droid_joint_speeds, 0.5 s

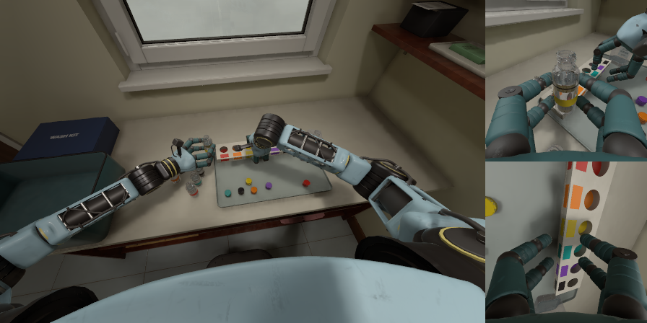R joints 44 35 -58 111 35 -89 49, 506 -117 93, 41 3 -91, 90 16 41, 36, tips 19 -26 131, 19 26 131, -19 26 131, -19 -26 131. L joints 31 57 -62 116 21 -7 123, 504 60 146, 62 -74 -25, -76 -64 1, 25, tips 18 20 130, 19 -21 131, -19 -21 130, -19 21 131. Torso joints 695. Base. Head -8 56. Camera 124 -10 603, 55 -8 -83, -14 -99 0

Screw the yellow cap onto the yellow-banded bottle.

[0.24, -0.14, -0.29, -0.21, 0.55, -0.15, -1.51, 0.67, 0.000, 0.000, 0.000, 0.000, 0.000, 0.000, 0.000, 0.000, 0.000, 0.000, 0.000, 0.000, 0.00, 0.00, 0.00, 0.00, 0.00, 0.00, 0.00, 0.90, 0.000, 0.000, 0.000, 0.000, 0.000, 0.000, 0.000, 0.000, 0.000, 0.000, 0.000, 0.000, 0.000, 0.000, 0.000, 0.000, 0.00, 0.00]
